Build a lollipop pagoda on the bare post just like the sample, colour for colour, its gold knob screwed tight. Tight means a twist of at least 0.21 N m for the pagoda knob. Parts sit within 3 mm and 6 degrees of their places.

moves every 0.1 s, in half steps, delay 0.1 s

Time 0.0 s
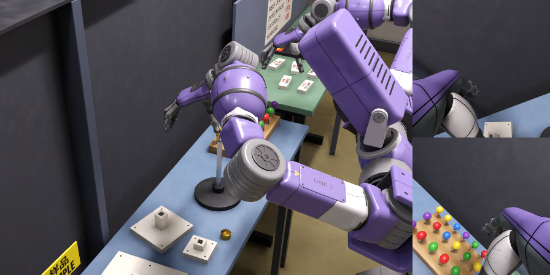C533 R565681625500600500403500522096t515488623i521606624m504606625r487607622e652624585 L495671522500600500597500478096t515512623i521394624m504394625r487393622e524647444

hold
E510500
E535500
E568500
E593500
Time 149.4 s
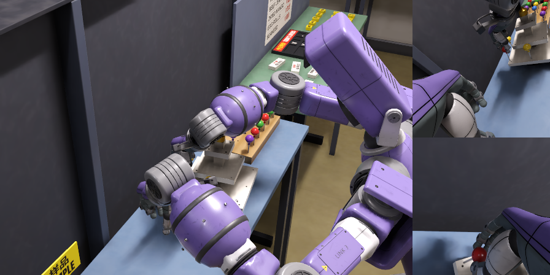C533 R488711527500600500453500588017t515531624i524563626m506563625r490543556e556666556 L478691457500600500539500408042t515482624i524425626m506425626r490459566e536672390

hold
R500498502
R498482500
R494468499
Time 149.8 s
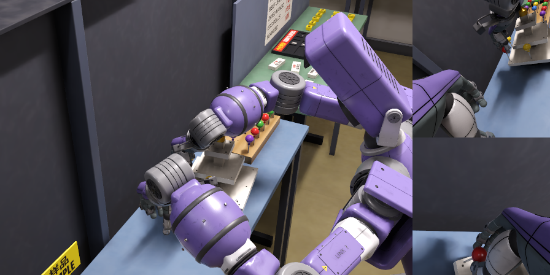C533 R487711527500600500453500588017t515531623i524563625m506563625r490543556e556665555 L478691457500600500539500408042t515482624i524425626m506425626r490459566e536671390

R485472496
R479486495
R475502494
R477508494
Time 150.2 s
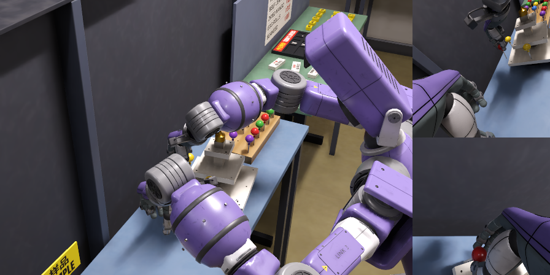C533 R484706527500600500453500588017t515531623i524562625m506563625r490543556e555664551 L478691457500600500539500408042t515482624i524425626m506425626r490459566e536671390

R487508496
hold
hold
R497494507494502499500
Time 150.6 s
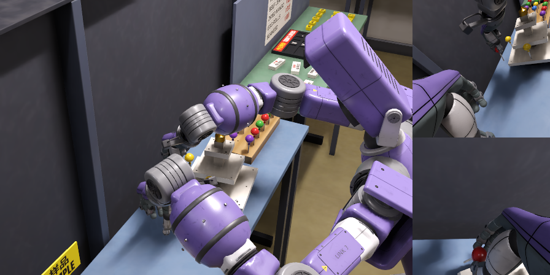C533 R482707526500600500453500588017t515531623i524563625m506563625r490543556e554664549 L478691457500600500539500408042t515482624i524425626m506425626r490459566e536671390

R496488511487504496500
R496490513485504494500t501507499m500496498
R496496513487504494500
R496508515487504494500
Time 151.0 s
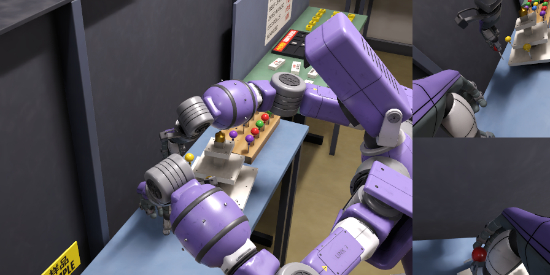C533 R481706528503600492455508589017t515530624i524563626m506563625r490543556e555664550 L478691458500600500539500408042t515482624i524425626m506425626r490459566e536671390

R496514515487504494500
hold
R498502502
hold
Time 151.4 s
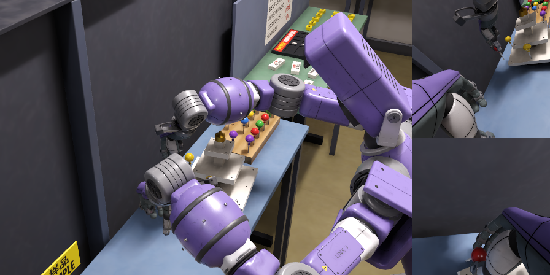C533 R481707530506599485457516589017t515530624i524562625m506562625r490543556e555665551 L478691458500600500539500408042t515482624i524425626m506425626r490459566e536671390

R500500500500500500500
hold
R506494499
R513490494e506484509 Le500500500
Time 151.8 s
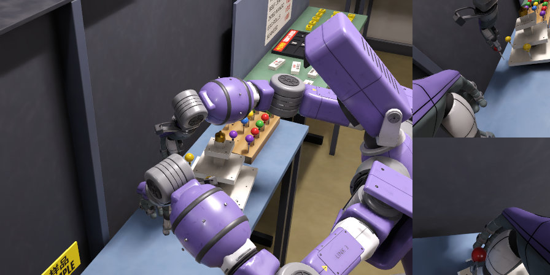C533 R481707530506599485457516589017t515530624i524562625m506562625r490543556e555665551 L478691457500600500539500408042t515482624i524425626m506425626r490459566e536671390

R521492490e507482515
R525502490e505488517
R521514492e505500519
R515518495m500498499e502504514
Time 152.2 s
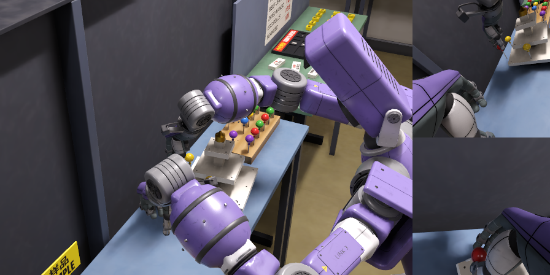C533 R485707528505599485457515589017t515530624i524562625m506562625r490543556e556663555 L478690457500600500539500408042t515482624i524425626m506425626r490459566e536671390

R510516496
R508510497
R504506497
R502508500500500498500
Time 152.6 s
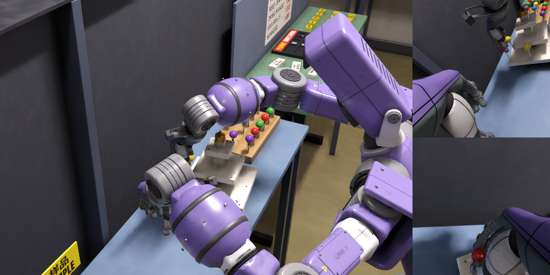C533 R487710527505599485457516589017t515530624i524563625m506563625r490543556e556664557 L478691457500600500539500408042t515482624i524425626m506425626r490459566e536672390

R500508500
R500508500
R500506500
hold
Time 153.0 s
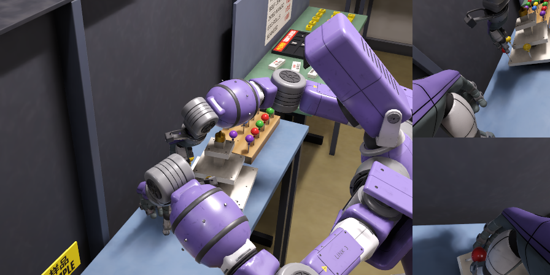C533 R487711527506599485458516589017t515530624i524563625m506563625r490543556e556665557 L478691457500600500539500408042t515482624i524425626m506425626r490459566e536672390

hold
hold
R497504509492500501500
R497508517486500500500
hold
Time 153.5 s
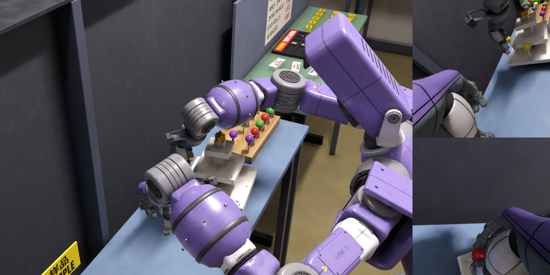C533 R487712528506598482457519589017t515530624i524563625m506563625r490543556e557666559 L478691457500600500539500408042t515482624i524425626m506425626r490459566e536672390

R499502506
hold
hold
R500506502
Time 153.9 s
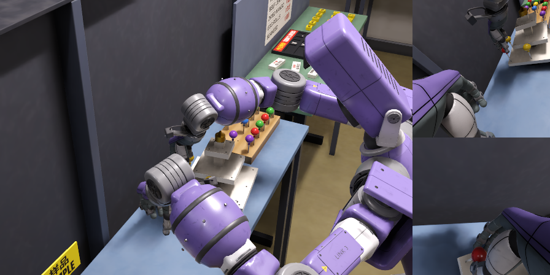C533 R487712529506598479457522588018t515530624i524563625m506563625r490543556e557666560 L478691457500600500539500408042t515482624i524425626m506425626r490459566e536672390

R500510500t500506498m500499500
R500508500t500505499i499496499r500500501
Rr500499502
Rt501504499
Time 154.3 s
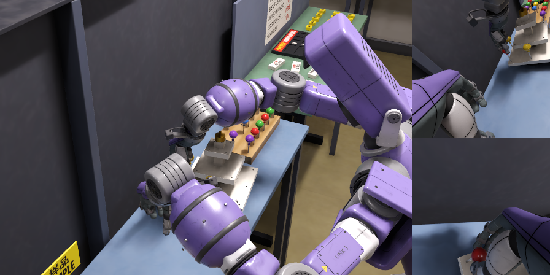C533 R487714529506598479458522588018t515530624i524563626m506563625r490543556e557667560 L478691457500600500539500408042t515482624i524425626m506425626r490459566e536672390

Rm500499500r500499502
Ri499497499
Rt501504499r500500502
hold
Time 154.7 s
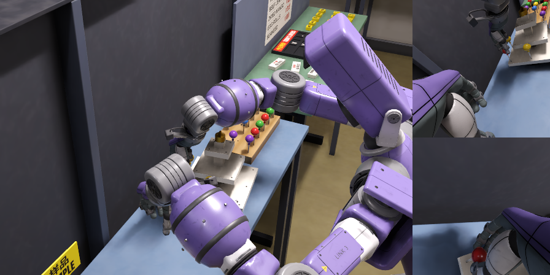C533 R487714529506598479458522588018t515530624i524563626m506563626r490542558e557667560 L478691457500600500539500408042t515482624i524425626m506425626r490459566e536672390

hold
Rt500502500i500498500
Rt500501500i501500500m500499500r500500499
Rt500499500i500501500m500501500
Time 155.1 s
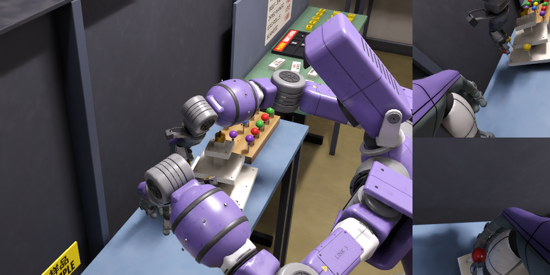C533 R487714529506598479458522588019t514529624i524563626m506563626r490542560e557667560 L478691457500600500539500408042t515482624i524425626m506425626r490459566e536672390

Rt500498500i500502500m500502500
Rt500498500i499503500m500503500
Rt500497500i500503500m500504500
Rt500496500i500505500m500505500r500499503
